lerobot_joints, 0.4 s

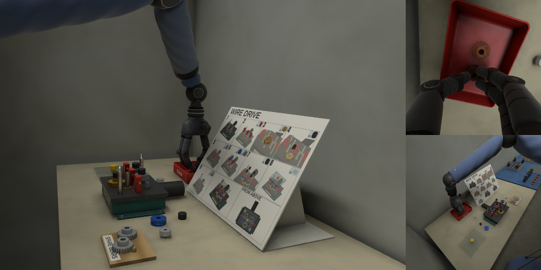R joints 111 5 -125 81 -60 25 -19, 853 71 41, 0 0 -100, -100 -10 0, 9, tips 0 -17 177, 15 15 178, -15 15 178. Torso joints 604. Camera 341 -1029 323, 44 89 -14, 90 -44 3
{"j1.pos": 110.8, "j2.pos": 4.6, "j3.pos": -124.8, "j4.pos": 81.0, "j5.pos": -60.4, "j6.pos": 25.2, "j7.pos": -19.0, "grip.pos": 6, "thumb_x.pos": 0.0, "thumb_y.pos": -16.8, "thumb_z.pos": 176.8, "index_x.pos": 15.2, "index_y.pos": 15.0, "index_z.pos": 178.2, "middle_x.pos": -15.2, "middle_y.pos": 15.2, "middle_z.pos": 178.2, "t1.pos": 604.2}

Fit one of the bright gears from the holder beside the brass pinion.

{"j1.pos": 111.6, "j2.pos": 4.8, "j3.pos": -124.4, "j4.pos": 81.3, "j5.pos": -60.9, "j6.pos": 25.8, "j7.pos": -19.1, "grip.pos": 7, "thumb_x.pos": 0.0, "thumb_y.pos": -16.5, "thumb_z.pos": 176.6, "index_x.pos": 15.2, "index_y.pos": 16.0, "index_z.pos": 178.4, "middle_x.pos": -15.2, "middle_y.pos": 16.5, "middle_z.pos": 178.3, "t1.pos": 604.3}
